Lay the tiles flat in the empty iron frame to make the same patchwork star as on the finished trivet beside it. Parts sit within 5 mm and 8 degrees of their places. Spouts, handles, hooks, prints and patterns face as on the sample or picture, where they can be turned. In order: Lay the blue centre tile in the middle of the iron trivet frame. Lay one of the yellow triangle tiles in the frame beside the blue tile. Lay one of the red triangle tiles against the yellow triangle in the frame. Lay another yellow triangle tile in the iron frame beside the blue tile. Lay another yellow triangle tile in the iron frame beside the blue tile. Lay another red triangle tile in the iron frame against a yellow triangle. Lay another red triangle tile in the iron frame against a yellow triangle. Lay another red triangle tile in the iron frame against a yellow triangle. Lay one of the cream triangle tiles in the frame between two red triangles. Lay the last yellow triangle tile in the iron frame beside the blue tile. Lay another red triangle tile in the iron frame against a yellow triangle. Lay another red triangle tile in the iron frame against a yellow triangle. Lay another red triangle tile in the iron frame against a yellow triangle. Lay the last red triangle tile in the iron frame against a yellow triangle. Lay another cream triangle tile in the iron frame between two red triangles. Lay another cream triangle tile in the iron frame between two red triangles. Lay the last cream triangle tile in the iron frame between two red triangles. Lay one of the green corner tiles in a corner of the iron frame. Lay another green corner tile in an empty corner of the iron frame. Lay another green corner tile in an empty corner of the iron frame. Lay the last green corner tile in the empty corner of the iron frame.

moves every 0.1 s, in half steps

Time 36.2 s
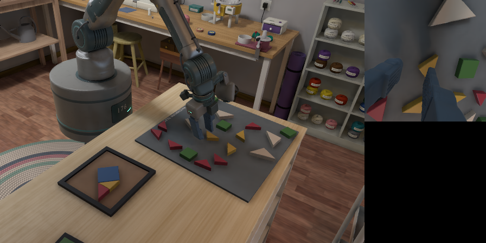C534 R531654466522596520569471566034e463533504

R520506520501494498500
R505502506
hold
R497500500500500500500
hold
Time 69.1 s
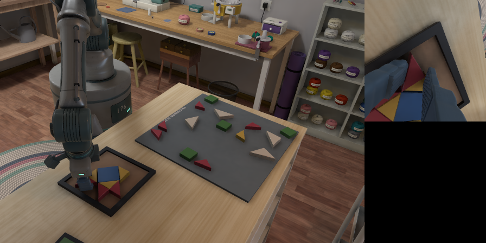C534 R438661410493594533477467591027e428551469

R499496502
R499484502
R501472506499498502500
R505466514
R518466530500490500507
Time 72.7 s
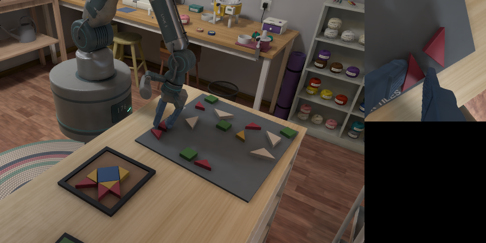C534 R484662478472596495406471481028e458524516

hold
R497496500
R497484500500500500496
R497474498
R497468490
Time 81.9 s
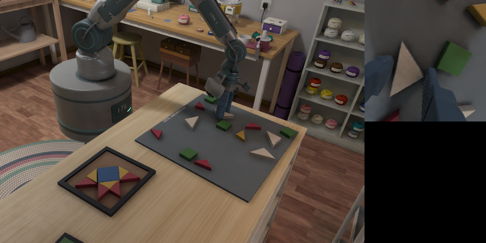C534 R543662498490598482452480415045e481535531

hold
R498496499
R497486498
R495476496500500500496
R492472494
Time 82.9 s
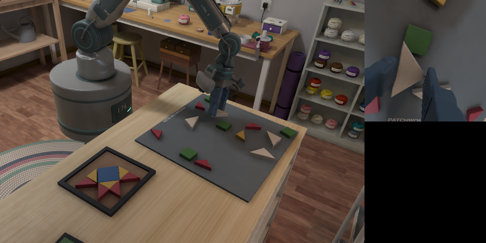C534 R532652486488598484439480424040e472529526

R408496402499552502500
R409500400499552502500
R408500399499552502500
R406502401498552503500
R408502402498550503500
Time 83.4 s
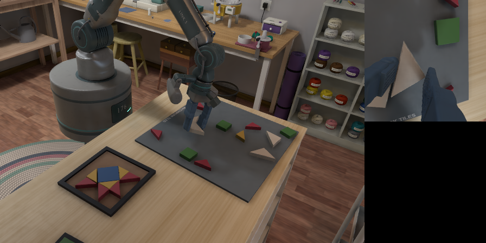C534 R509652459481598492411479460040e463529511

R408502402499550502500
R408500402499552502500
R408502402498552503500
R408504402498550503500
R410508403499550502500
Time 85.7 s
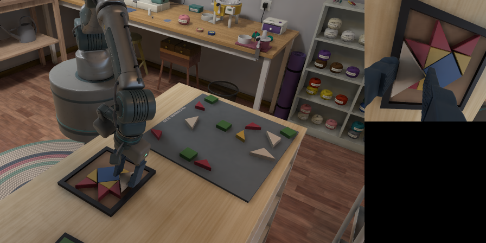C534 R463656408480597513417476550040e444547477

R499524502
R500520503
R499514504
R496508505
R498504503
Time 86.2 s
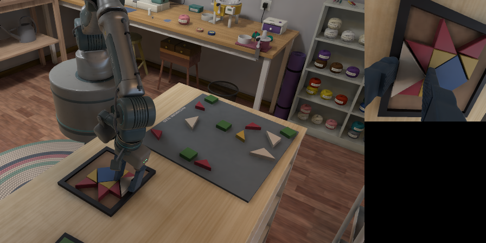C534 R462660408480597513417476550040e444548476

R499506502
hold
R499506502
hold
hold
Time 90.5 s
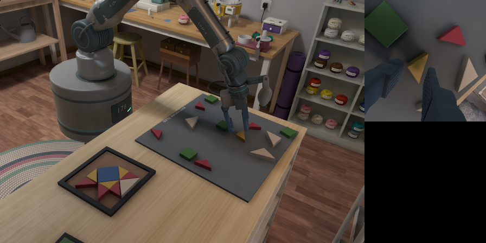C534 R562655471530595497595470492033e476538513

R497500500
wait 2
R503512500
R506524499
R506530499
R504526501
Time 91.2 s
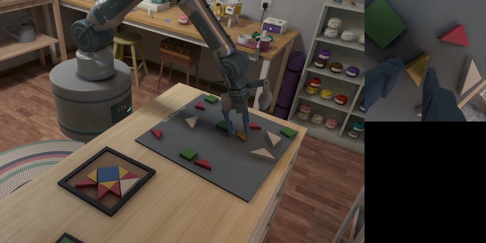C534 R563659470530595498595470492033e478540512

R502518501
R499512502
R497506500
hold
R498502499
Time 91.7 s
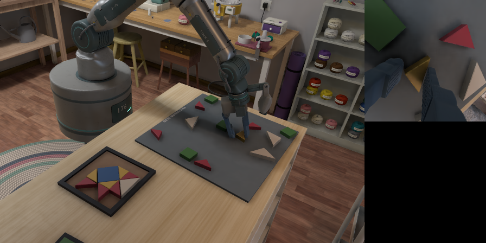C534 R563661471530595497595470492033e479541512

hold
R497500500500500500491
R497500500
hold
hold
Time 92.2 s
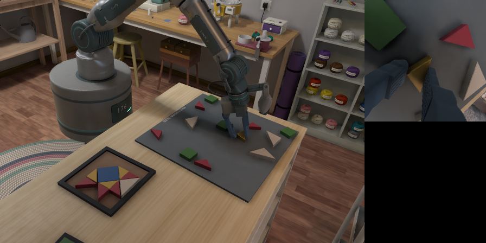C534 R563661470530595497595470492027e479542512

R499500502
R499490502500500500496
R497480500
R492470497
R480470493500502500500
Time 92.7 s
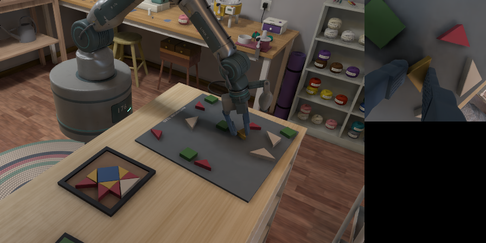C534 R563658470530595497595470492027e477540512

R456470483500508500500
R428476470501516498500
R400482458500528497500
R383490450500536497500
R374496449498538499500
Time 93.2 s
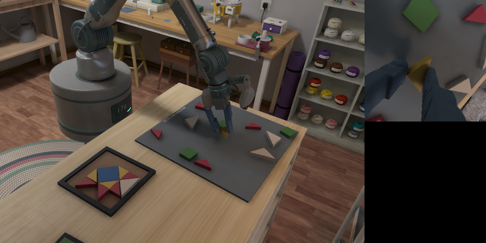C534 R543652461531595492591468474027e465530512

R373500448498540499500
R373502448498540499500
R373502448500540500500
R372502445500540500500
R372502445497542500500
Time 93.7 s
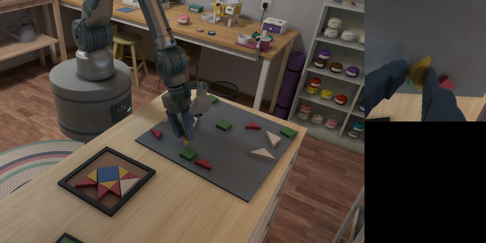C534 R510651447528594481576466444027e449522510

R373502448497542500500
R373504448497540500500
R372506445497540500500
R372508445496540499500
R373508448497542500500
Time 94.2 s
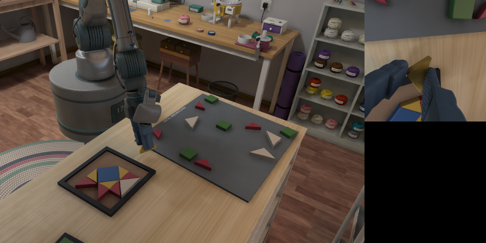C534 R477652433521593470550464422027e436519506

R376510450497542500500
R391512453497538500500
R411512463496532502500
R442508478496524502500
R469504488497514500500
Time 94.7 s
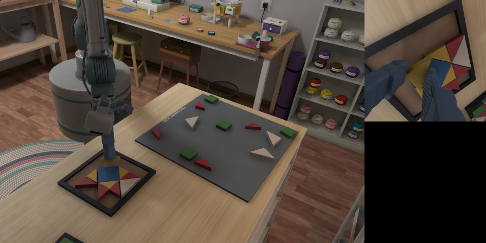C534 R453654422511593464525462411027e428520502

R488502496
R496502499
hold
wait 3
R500500503
R501500506
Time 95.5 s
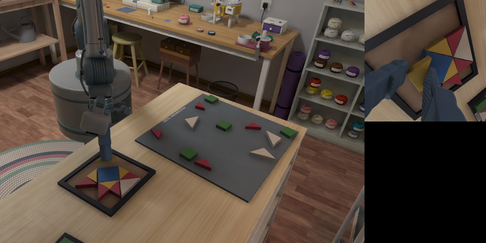C534 R450655421510592463522461410027e427520501

hold
hold
hold
R500510500
R500520500
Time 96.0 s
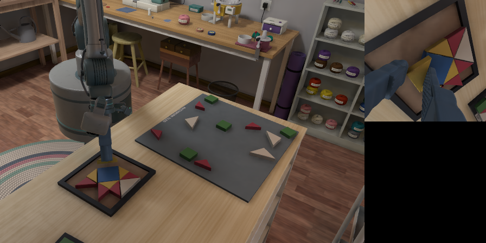C534 R451656421510592463522462410027e428520501

R499528502
R500526503
R499520502
R499512502
R499506502
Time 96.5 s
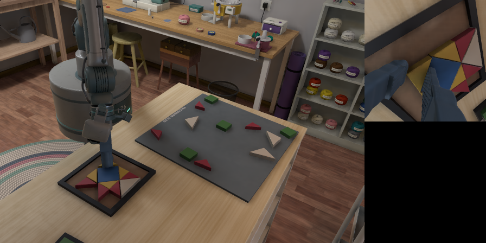C534 R451661421510592463522461410027e429523497

R499504502
hold
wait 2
R499502502500500500510
R499502502500500500504
R499494502
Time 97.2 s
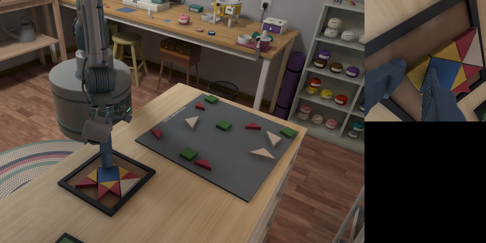C534 R451661421510592463522462410037e429524496

R499484502
R502472504
R509466509
R526468519500490500503
R553470533500474500500
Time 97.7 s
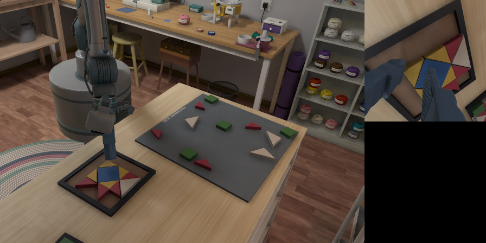C534 R455654423511592463526461412034e429520502

R576478545502458501500
R590486553502444501500
R598492556502436501500
R608496563503428500500
R619498568503420500500
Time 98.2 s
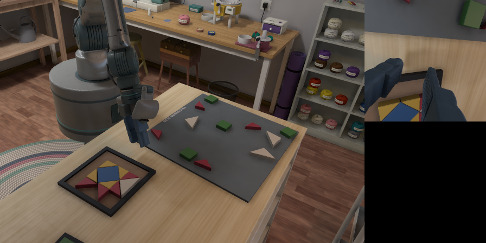C534 R477651436525593473565463433034e434518508

R623500572503416500500
R623500572503416500500
R623500572502416501500
R623500572502414501500
R623502572502414501500
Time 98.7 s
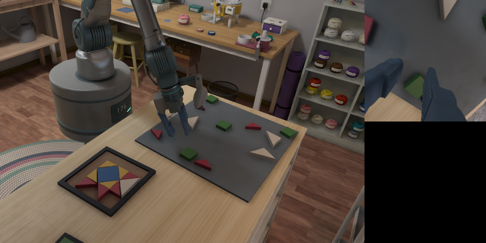C534 R513651456534594500594466503034e447522508

R623502569502416501500
R623502569500416500500
R622502570500416500500
R622504570500418500500
R623508569500418500500
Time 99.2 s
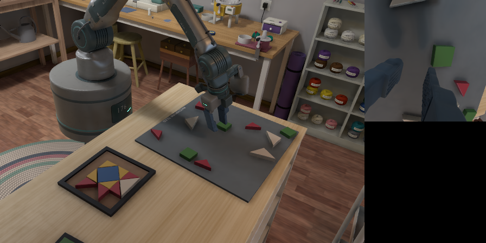C534 R545651475523595522567468567034e466533508

R621512568500416500500
R617516567498418499500
R603516559498424499500
R582514547498434499500
R551510529498454499500
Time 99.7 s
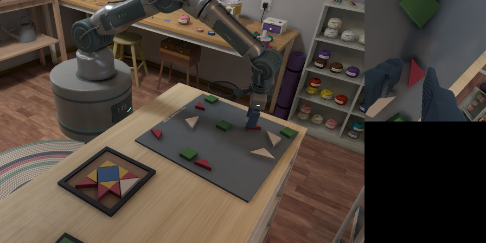C534 R572654490504595530510470595034e489555511

R524506515500476497500
R506502505501492498500
R500500500
hold
hold
hold
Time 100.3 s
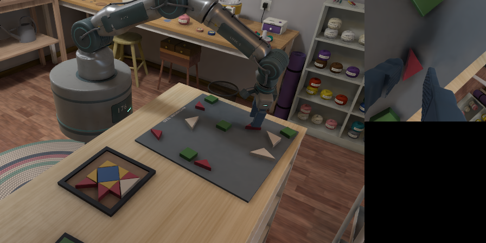C534 R574655491502595530503470595034e493559512

hold
R496500499
R495500496
hold
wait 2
R498514506
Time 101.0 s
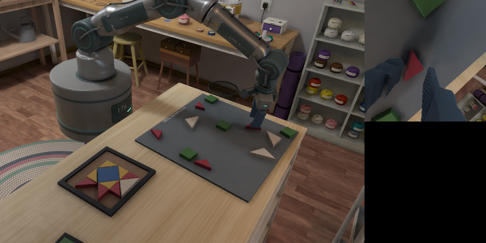C534 R574655490502595530503470595034e492559512

R497526510
R497532510
R497526508
R496518505
R499512502
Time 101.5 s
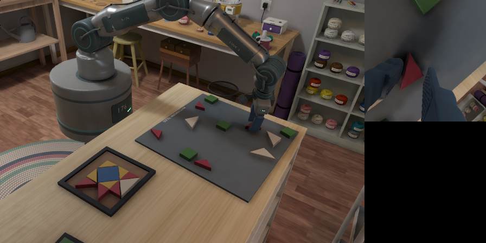C534 R574661492502595530503470595034e494561512

hold
R497502500
hold
hold
R498500499500500500490
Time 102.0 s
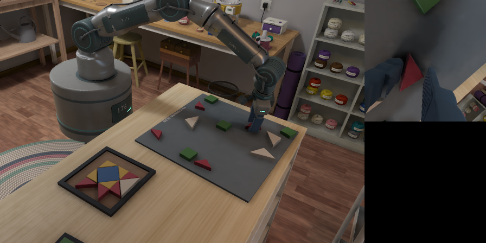C534 R574662493502595530503470595034e494561512

hold
hold
hold
R496500502
R497490500500500500496
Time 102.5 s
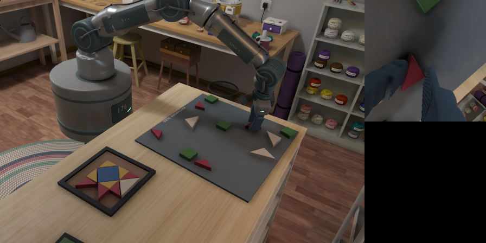C534 R574662493502595530503470595027e494561512

R496478499
R491470496
R481468489500504500500
R458472472500520500500
R432474454500540500500
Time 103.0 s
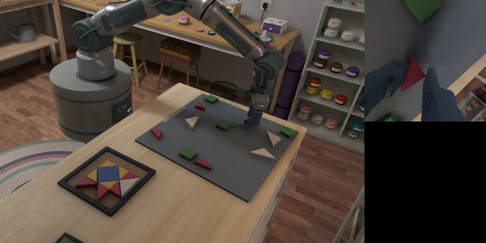C534 R572655491503595530506470595027e490555512

R403480436501562498500
R386488425501580498500
R378496420500588500500
R379500418500590500500
R381502419500590500500
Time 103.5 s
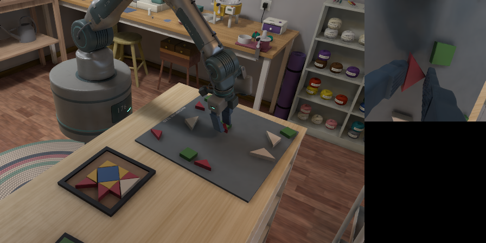C534 R542652470524595521568468566027e467535506

R381502419500592500500
R381500419499592502500
R381500419499592502500
R382502420499592502500
R382502420500592500500
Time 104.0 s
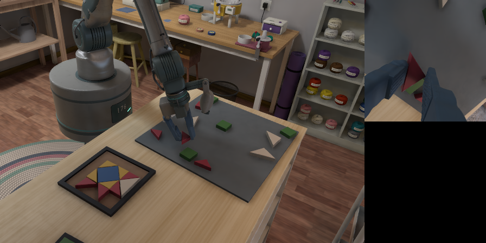C534 R511652448532595498594467493027e448525505

R382504418499592502500
R382506418499592502500
R385510417497592500500
R385514420497590500500
R398514429496584502500
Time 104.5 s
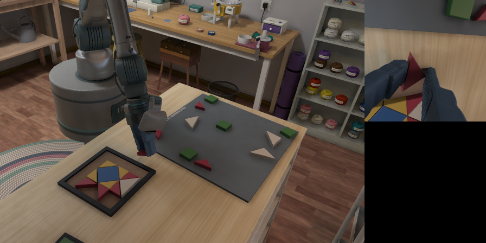C534 R480653427522594475557467425027e437523501

R419512442498576503500
R449506461498554503500
R475504480498528503500
R490502493499510502500
hold
